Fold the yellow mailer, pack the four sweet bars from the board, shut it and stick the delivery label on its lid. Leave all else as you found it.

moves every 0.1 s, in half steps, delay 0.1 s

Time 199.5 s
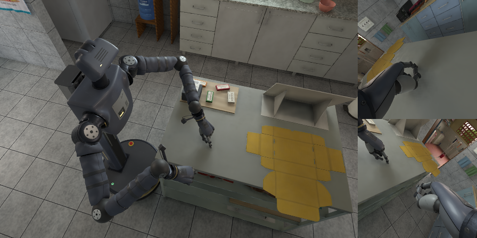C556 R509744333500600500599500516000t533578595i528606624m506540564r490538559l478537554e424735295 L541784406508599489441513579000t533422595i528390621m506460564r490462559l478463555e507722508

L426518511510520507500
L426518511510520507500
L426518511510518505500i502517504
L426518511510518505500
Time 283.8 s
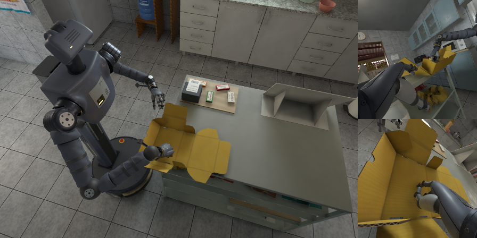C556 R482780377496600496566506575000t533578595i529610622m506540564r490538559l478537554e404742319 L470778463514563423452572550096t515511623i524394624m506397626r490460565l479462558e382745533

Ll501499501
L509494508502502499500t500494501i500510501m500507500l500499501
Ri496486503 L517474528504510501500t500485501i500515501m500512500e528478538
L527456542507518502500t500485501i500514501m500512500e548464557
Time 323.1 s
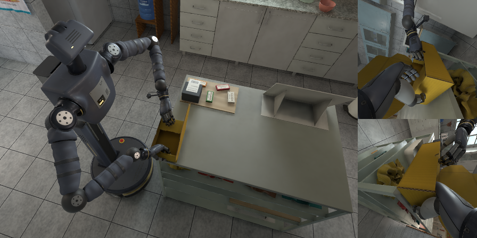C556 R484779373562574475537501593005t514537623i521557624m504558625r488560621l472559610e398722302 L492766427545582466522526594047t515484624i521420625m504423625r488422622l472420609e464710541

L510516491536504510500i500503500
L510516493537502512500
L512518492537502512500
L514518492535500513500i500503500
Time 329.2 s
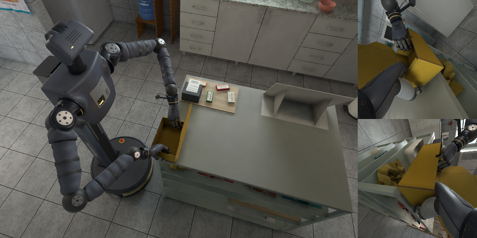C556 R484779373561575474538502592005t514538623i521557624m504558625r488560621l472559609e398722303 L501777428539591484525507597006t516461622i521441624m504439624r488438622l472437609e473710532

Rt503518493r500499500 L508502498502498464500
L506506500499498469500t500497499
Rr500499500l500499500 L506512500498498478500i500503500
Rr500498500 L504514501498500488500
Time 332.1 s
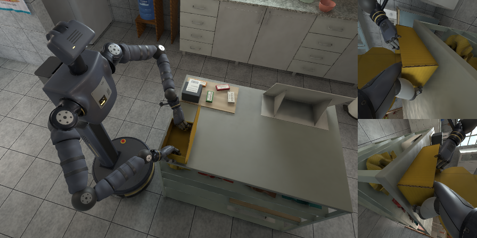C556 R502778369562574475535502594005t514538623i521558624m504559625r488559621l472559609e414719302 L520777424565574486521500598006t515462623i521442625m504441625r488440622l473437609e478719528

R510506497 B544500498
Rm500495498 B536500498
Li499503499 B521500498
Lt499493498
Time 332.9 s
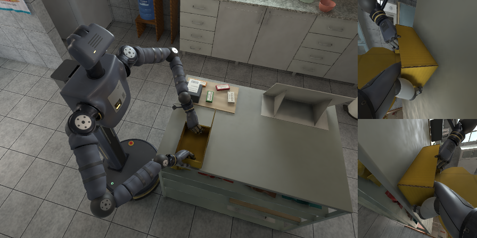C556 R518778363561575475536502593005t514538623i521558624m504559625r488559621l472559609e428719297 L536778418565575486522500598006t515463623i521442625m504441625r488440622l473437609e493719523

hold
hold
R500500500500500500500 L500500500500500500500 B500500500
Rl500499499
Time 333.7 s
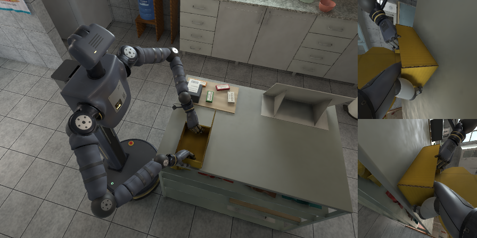C556 R518778364561575475536502593005t514538623i521558624m504559625r487559621l472559609e429719297 L536778418564575486521499598006t515462623i521442625m504441625r488440622l473437609e493719523

Rt501514495i500496499m500496499r501498499l500499500 Lt500495498
Rt500505498i500498499m500499499r500499500l500499500 Lt500498500i500501500m500501500
Rt500499500i500501500m500501500r500501500l500501500 Lt500501500i500499500m500499500r500499500l500499500
Rt500498500i500502500m500502500r500502500l500502500 Lt500502500i500498500m500498500r500498500l500498500
Rt500497500i500503500m500503500r500504500 Lt500503500i500497500m500496500r500496500l500496500
Rt500497500i500504500m500504500r500505500l500505500 Lt500504500i500496500m500495500r500495500l500495500
Rt500488501i500512501m500511500r500510500l501510500 Lt500512500i500489500m500489500r500490500l500490500
Rt501486501i500512501m500512500r500510500l500514500 Lt500514500i500488500m500489500r500490500l500490500
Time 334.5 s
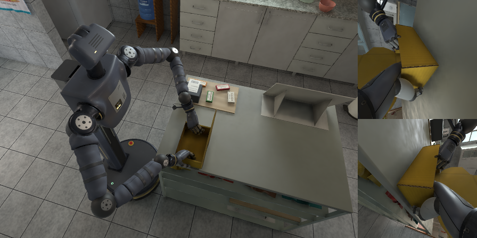C556 R518778364561575475536502593012t514534623i521561624m504562625r487563621l472561609e428719297 L536778418564575486521500598014t515466624i521438625m504437625r488436622l473433609e493719523

Ri500509501r500509500l500511500 Lr500492500
Rt501494500i500504500l500507500
Rl500503500 Li500498500
hold
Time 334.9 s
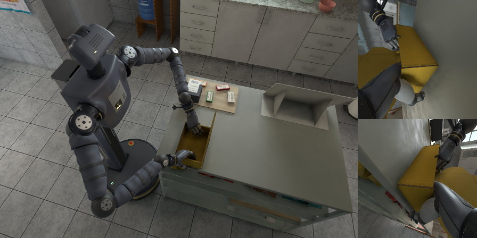C556 R518778364561575475536502593038t515521624i521573625m504574625r487574621l473576609e428719297 L536778418564575486521500598038t515480624i521427625m504426625r488425622l473423609e493719523

Rt500499500
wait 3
R500498500 L500498500
R500474500 L500476500
R500444500 L500448500
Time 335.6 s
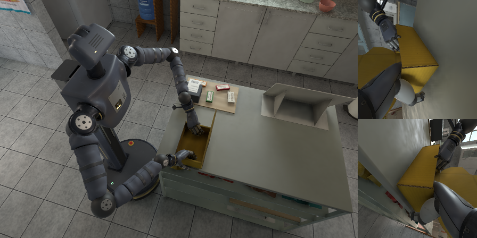C556 R518776363561575475536502593039t515520624i521574625m504574625r487575621l473577609e428718297 L535776418564575486521500598039t515480624i521426625m504426625r488425622l473423609e493718523

R500428500 L500430500
R500426500 L500428500
R499432498502500501500 L500432500
R496442493505502503500 L500440500
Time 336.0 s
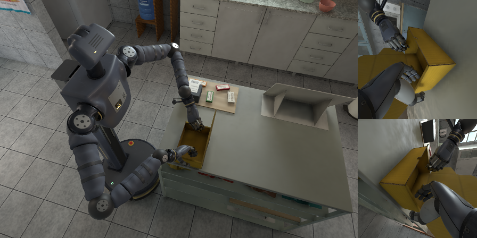C556 R518761363561575476536501593039t515520624i521574625m504574625r487575621l473577609e429709294 L535761418565575486522500598039t515480624i521426625m504426625r488425622l473423609e495711525

R489450476512504507500 L500464500
R480456460523506514500 L500486500
R472458448530506518500
R468458443535508519500
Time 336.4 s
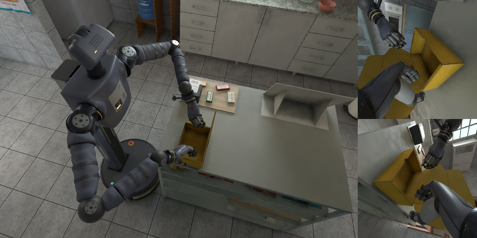C556 R514752358554582483539493592039t515520624i521574625m504574625r487575621l473577609e424703290 L536756419565575486522500598039t515480624i521426625m504426625r488425622l473423609e496708525

R470458442535510519500
R474460447532508517500
R484474469522504510500
hold
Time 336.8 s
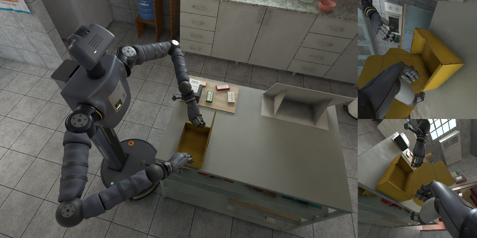C556 R507743346543590502546476585039t515520624i521574625m504574625r487575621l473577609e408694286 L535756418565575486522500598039t515480624i521426625m504426625r488425622l473423609e496708525

R498500501501500502500
R501502502
hold
Lt500503501i501496501m500499500r500501500
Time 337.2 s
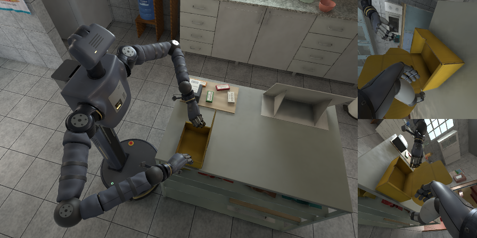C556 R508743346543590503547476585039t515520624i521574625m504574625r487575621l473577609e408694286 L536756419565575486522500598039t515480624i521426625m504426625r488425622l473423609e496708525

R498500501 Lt500512502i501489502m501491502r500511496l501505499
Lt500522501i502478501m501480502r501527480l503521492
Lt501525499i502477499m502473500r502532460l506537472
Lt501521497i502481497m502478498r502520455l505530458
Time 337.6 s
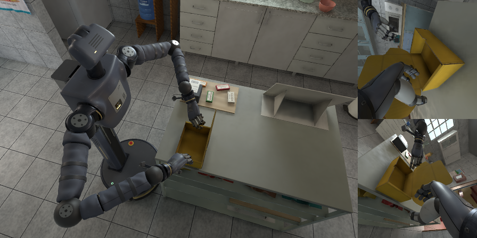C556 R507743346542590502547476585039t515520624i521574625m504574625r487575621l473577609e408694286 L536756419565575486522500598080t515501625i523404627m505406627r489453600l477447599e496708525

Lr501508470l501513464
Lt500505499l500501481
Lr500500498l501500495
Lr500499495l501500496
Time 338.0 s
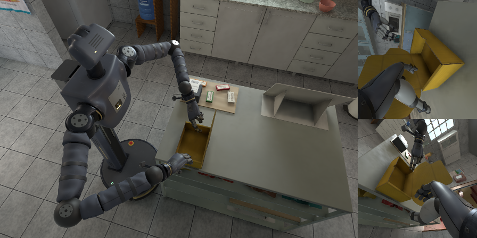C556 R507743346542590502547476585039t515520624i521574625m504574625r487575621l473577609e408694286 L536756418565575486522500598096t515512623i524395624m506394625r490461570l478461563e496708525

Lr500500498l501500498
Lr500500498l500500498
L502500506498496501500t500495501i500509501m500506500r500500499l500500499
L508498533493484506500t500488501i500516501m500513500
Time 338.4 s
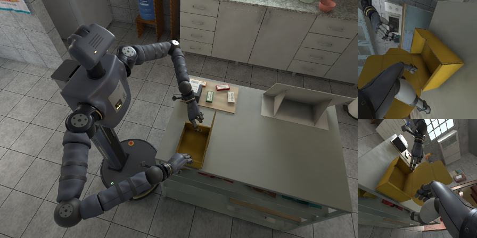C556 R507743346542590502547476585039t515520624i521574625m504574625r487575621l473577609e408694286 L536756419565575486521500598096t515512623i524395624m506394625r490460568l479461561e496708525

L517494564489472512500t500488501i500515501m500513500
L526494580486464517500t500487500i500505500m500513500
L535498583484460517500t500495500i500505500m500505500
L545502580484456517500t500494500m500505500
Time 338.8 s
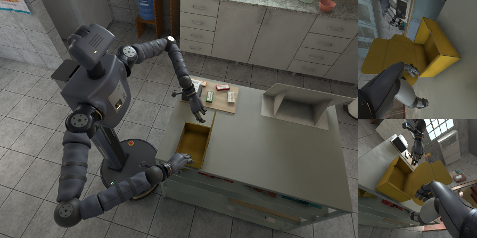C556 R507743346543590503547476585039t515520624i521574625m504574625r487575621l473577609e408694286 L541755435558581494494511599070t515496624i524411625m506411625r490460567l479461560e487706536

L552504574487454519500t500495500r500500499
L559506570487454519500t500485500i500506500m500507500r500500497l500500498
L566508566485454519500t500495500i500503500m500502500r500500499l500500499
L571510564485452521500t500503500i500499500m500499500l501500500e504494499
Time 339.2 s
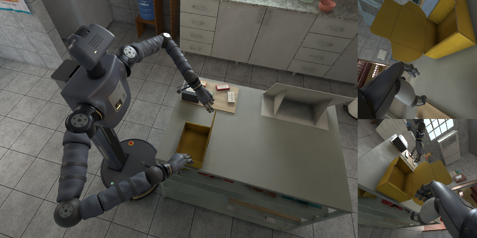C556 R507743346542590503547476585039t515520624i521574625m504574625r487575621l473577609e408694286 L551757450548588502463518591055t515487624i524416625m506416625r490460565l479461559e483705540

L577512562487452520500r500500501l500500501
L580512557487452520500l500500501
L581512555486450523500
L584512556486450523500
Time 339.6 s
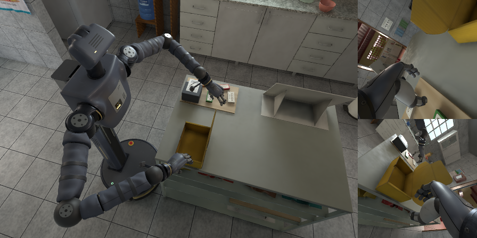C556 R507743346543590502547476585039t515520624i521574625m504574625r487575621l473577609e408694286 L570760465527596507426517565063t515492624i524414625m506414625r490460566l478461560e486706536

L584510556487452520500
L581508555487452520500
L577508554488452522500
L569504550489456520500
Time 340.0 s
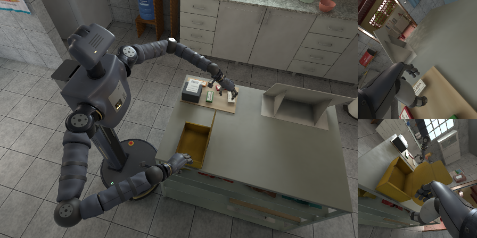C556 R507743346543590502547476585039t515520624i521574625m504574625r487575621l473577609e408694286 L587762477508600503405507532063t515493624i524414625m506414625r490460566l478461560e494708528

L554502542493466517500
L530500524497482509500
L509500508501494502500
hold
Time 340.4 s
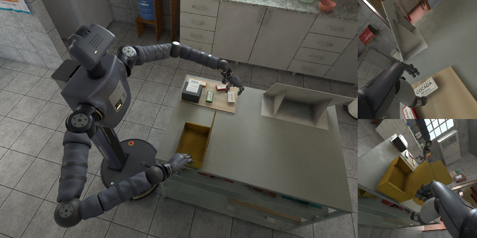C556 R507743346542591502547476585039t515520624i521574625m504574625r487575621l473577609e408694286 L595763483499600500401499516063t515493624i524414625m506414625r490460566l478461560e499709522

hold
hold
L500504500t500499500i500501500m500501500
L502518508500496500500
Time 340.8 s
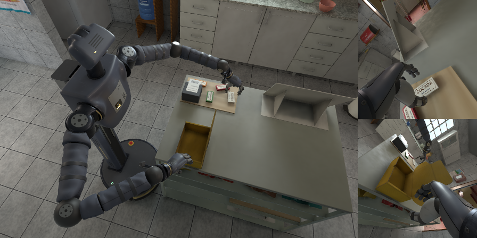C556 R507743346542590502547476585039t515520624i521574625m504574625r487575621l473577609e408694286 L594763483500600500401500516063t515493624i524414625m506414625r490460566l478461560e498709522

L502534514500492500500
L502540514500492500500
L503538510499494498500
L502534506e501506496
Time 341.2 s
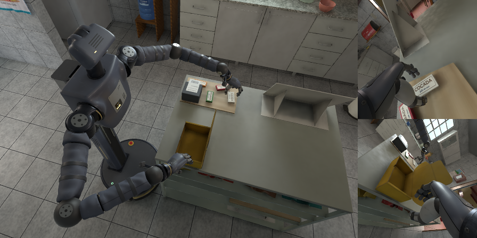C556 R507743346542590502547476585039t515520624i521574625m504574625r487575621l473577609e408694286 L595770485500600500401500511062t515492624i524415625m506415625r490460566l478461560e498711521

L501530502
L500526500
L498524499
L500514500
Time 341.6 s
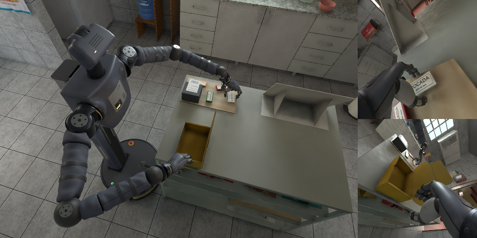C556 R507743346542590502547476585039t515520624i521574625m504574625r487575621l473577609e408694286 L595777486500600500401500510062t515492624i524415625m506415625r490460566l478461560e498713519

hold
hold
Lt500496500i500504500m500504500
Lt500495500i500505500m500505500
Li500505500
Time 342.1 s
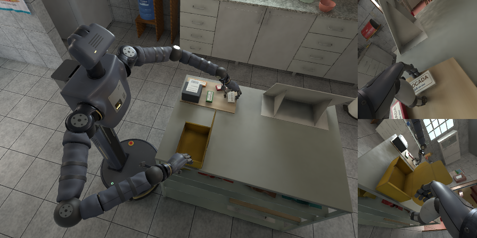C556 R507743346542590502547476585039t515520624i521574625m504574625r487575621l473577609e408694286 L595778486500600500401500510057t515490624i524418625m506418625r490460566l478461560e498714519

Lt500495500i500505500m500505500
Lt500496500i500505500m500505500
Lt500496500i500505500
Lt500496500i500505500m500504500
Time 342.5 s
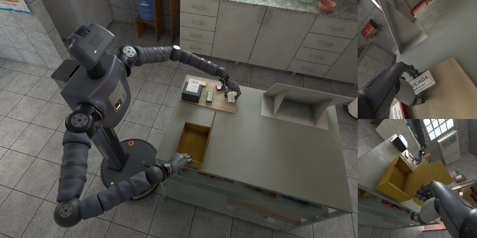C556 R507743346542590502547476585039t515520624i521574625m504574625r487575621l473577609e408694286 L595778486500600500401500510047t515486624i524424625m506424625r490460566l478461560e498714519

Lt500496500i500505500m500504500
Lt500495500i500505500m500504500
Lt499500500i500499500m500504500
Lt500496500i500501500m500501500
Lt500492499i499504499m500502499r500499498l501500498
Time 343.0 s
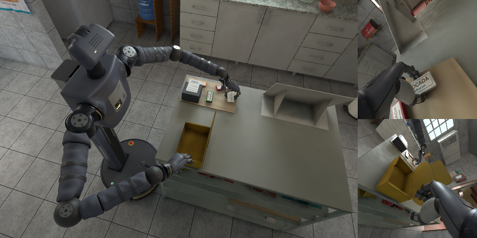C556 R507743346542590502547476585039t515520624i521574625m504574625r487575621l473577609e408694286 L595778486500600500401500510042t515485625i524427626m506427625r490460566l478461560e498714519

Lt501487498i499506499m500504499r500500497
Lt501487498r500500497l501500497
Lt501487498i500507499m500506499r500500497
Lr500500497l501500497
Lr500500497
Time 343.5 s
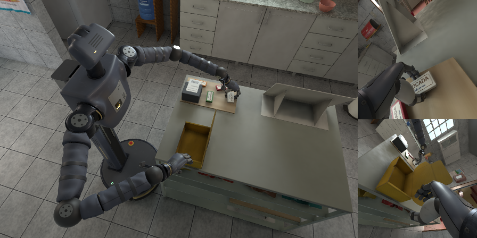C556 R507743346542590502547476585039t515520624i521574625m504574625r487575621l473577609e408694286 L595778486500600500401500510040t515483624i524428626m506427625r490460562l479461556e498714519

Lr500500497l500500498
Lr500499497l500500498
L498498501
L498480501r500499498l500499498
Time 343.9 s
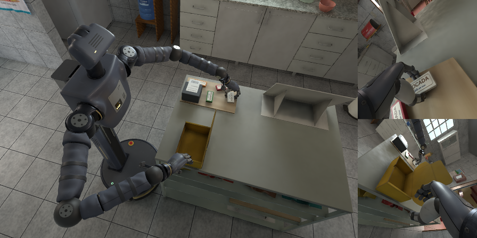C556 R507743346542590502547476585039t515520624i521574625m504574625r487575621l473577609e408694286 L595778486500600500401500510040t515483624i524428626m507427625r490460558l479461553e498713519

L498460499
L491458492500504500500
L479470485500512500500r499499499l500499499
L460476472498524499500
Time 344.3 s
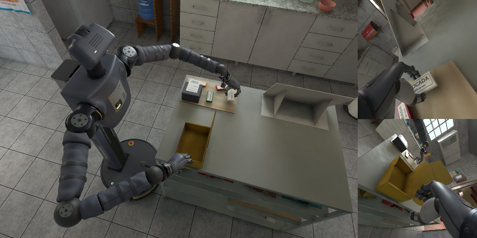C556 R507743346542590502547476585039t515520624i521574625m504574625r487575621l473577609e408694286 L594771485500600500401500513040t515483624i524428626m507427625r490459557l479460552e498711521

L440480460498534499500
L424478450498540499500r500498499l500499499
L416476444496546499500
L413476438496548499500
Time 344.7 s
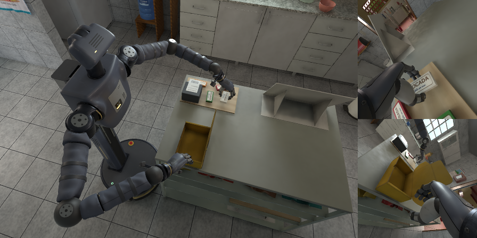C556 R507743346542591503547476585039t515520624i521574625m504574625r487575621l473577609e408694286 L580766475502600498408502538040t515483624i524428626m507427625r490457556l478458551e492709529

L412476437495546497500
L413476434495546497500e484484522
L413478434498546499500e488486516
L419478432498542499500e495494506
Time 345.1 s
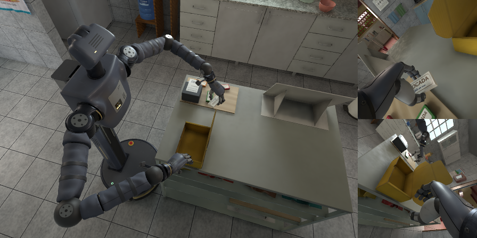C556 R507743346542591503547476585039t515520624i521574625m504574625r487575621l473577609e408695286 L558760459503600495430506571040t515483624i524428626m507427625r490457556l478458550e486706537

L424480429498540499500e503500497
L432484426498538501500e513504488
L439486429498536501500
L444488425498536499500
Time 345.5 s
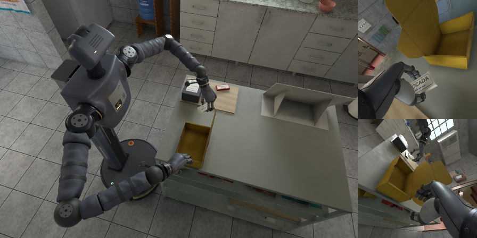C556 R507743346542591502547476585039t515520624i521574625m504574625r487575621l473577609e408695286 L543757444502600493453507588040t515483624i524428626m507427625r490457556l478458550e488706535

L449490421499536498500
L454492418502536499500
L460494414502534499500
L465496412502534499500
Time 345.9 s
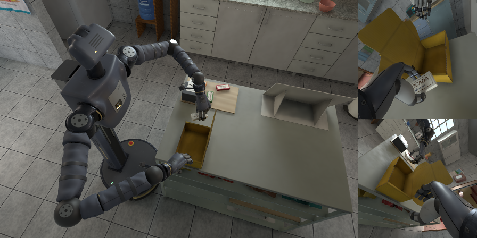C556 R507743346542590502547476585039t515520624i521574625m504574625r487575621l473577609e408695286 L534755428501600493475507597040t515483624i524428626m507427625r490457556l478458550e493709528

L469498411504536499500e546512424
L471498409504536499500e546508415
L475500409504534501500e542508410
L478502413504532501500e535508408
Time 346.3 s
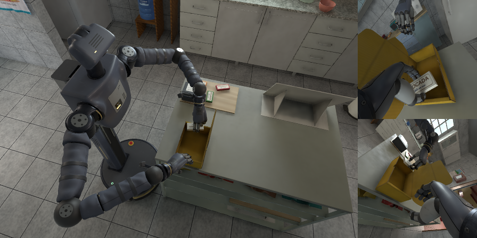C556 R507743346543590502547476585039t515520624i521574625m504574625r487575621l473577609e408694286 L527755408500600496502504600040t515483624i524428626m507427625r490457556l478458550e503712511

L482502418504532499500e529504408
L484502425504528499500
L488502439502524499500
L493500464502514499500t502487498m499507498
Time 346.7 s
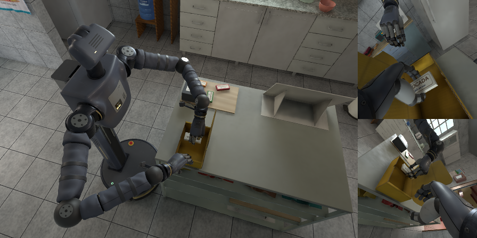C556 R507743346542590502547476585039t515520624i521574625m504574625r487575621l473577609e408694286 L523756391500600499525501597040t515483624i524428626m507427625r490457556l478458550e510713491

hold
hold
L499500502
hold
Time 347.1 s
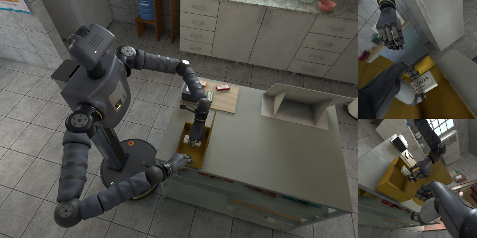C556 R507743346542590502547476585039t515520624i521574625m504574625r487575621l473577609e408694286 L523756388500600500529500596040t516483625i524428626m506428625r490457556l478458550e511713486

hold
hold
hold
hold
L498524494
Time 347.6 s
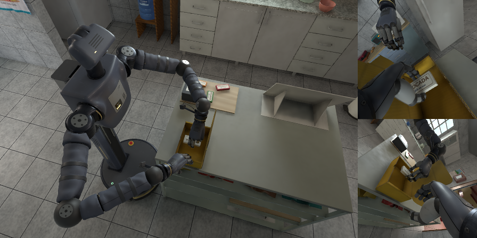C556 R507743346542590503547476585039t515520624i521574625m504574625r487575621l473577609e408694286 L523756388500600500529500596040t516483625i524428626m506428625r490457556l478458550e511714486

L496550487
L494560487
L497556490t500487498m500506498
L499550496
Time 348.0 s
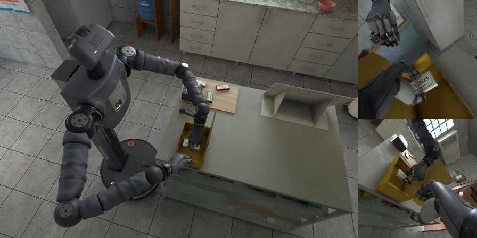C556 R507743346542591503547476585039t515520624i521574625m504574625r487575621l473577609e408694286 L522764386500600500529500596040t516483625i524428626m506428625r490457556l478458550e509718484

L499544498
L498538499
L499532498
L499526498e498506499
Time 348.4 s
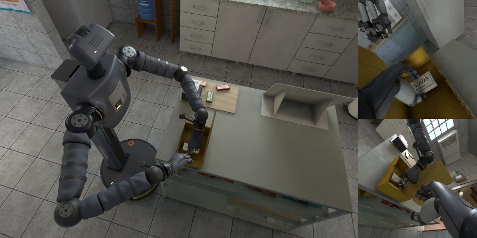C556 R507743346542590502547476585039t515520624i521574625m504574625r487575621l473577609e408694286 L522775385500600500529500596040t516483625i524428626m506428625r490457556l478458550e507723482

L500518500
L500508500
hold
hold
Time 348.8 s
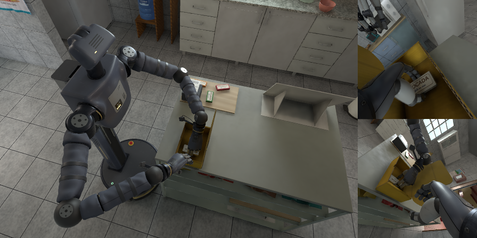C556 R507743346542590502547476585039t515520624i521574625m504574625r487575621l473577609e408695286 L522779385500600500529500596040t516483625i524428626m506428625r490457556l478458550e507724481

Lt500490499i499505499m500504499
Lt500497500i500502500m500502500
Lt500501500i500499500m500499500
Lt500502500i500498500m500498500
Lt500503500i500496500m500496500
Lt500504500i500496500m500496500
Lt500503500i500494500m500495500r500502504l501502504
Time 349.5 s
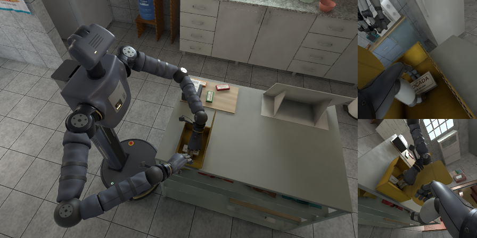C556 R507743346542590502547476585039t515520624i521574625m504574625r487575621l473577609e408695286 L522779385500600500529500596047t516486625i524425626m506424625r490457556l478458550e507724482

Lt499500500l500501503
Lr500502507l501502505
Lm500499500r500500504l500501503
Lt500499500r500500504
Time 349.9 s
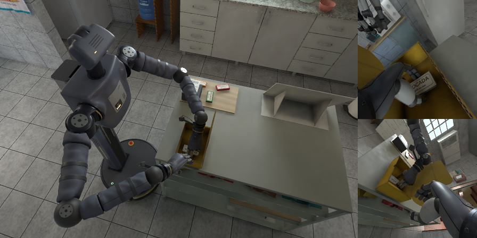C556 R507743346542590502547476585039t515520624i521574625m504574625r487575621l473577609e408695286 L522779385500600500529500596052t515487625i524420626m506420625r490459562l478460555e507724482

Lr500500502l500500502
L500498500r500500502
L500490500r500500502l501500502
L501480502
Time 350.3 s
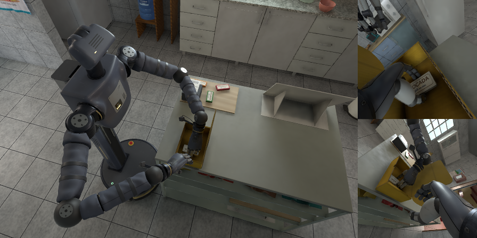C556 R507743346542590503547476585039t515520624i521574625m504574625r487575621l473577609e408695286 L522778385500600500529500596052t515487625i524420626m506420625r490459565l478461558e507724482

L501464502r500501501l500500502
L501448504l500500501
L500434508
L504430513
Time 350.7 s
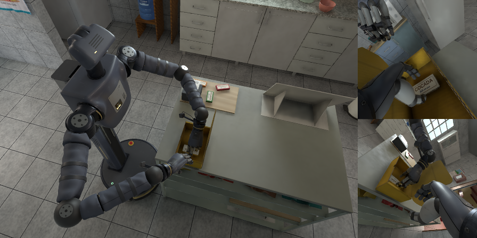C556 R507743346542590503547476585039t515520624i521574625m504574625r487575621l473577609e408695286 L522767386500600500529500596052t515487625i524420626m506420625r490460566l478461559e509719484

L507440523
L510454533
L511472545498498499500e501480544
L517486556497496497500
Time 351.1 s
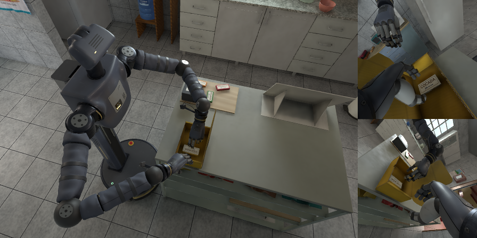C556 R507743346542590503547476585039t515520624i521574625m504574625r487575621l473577609e408695286 L524757393501600499528500596052t515487625i524420626m506420625r490460566l478461559e510714490

L520494567496494495500
L522496575496492495500
L527498582498492494500
L529498583498492494500
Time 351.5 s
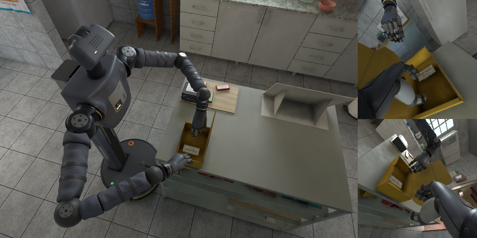C556 R507743346542590503547476585039t515520624i521574625m504574625r487575621l473577609e408695286 L529756409506600497523502597052t515487625i524420626m506420625r490460566l478461559e506713506

L531500583498492494500
L531500583498492494500
L532502580499492496500e471484557
L534502580501492496500
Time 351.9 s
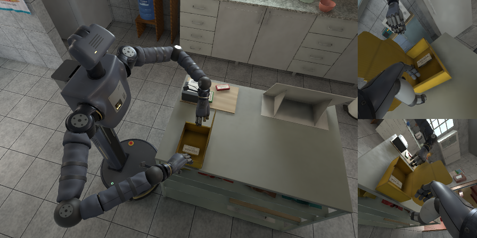C556 R507743346543590503547476585039t515520624i521574625m504574625r487575621l473577609e408695286 L536756427510599496517503599052t515487625i524420626m506420625r490460566l478461559e499711520

L534502580501492496500
L534504580499492496500
L539506582500492494500
L542506585500490494500
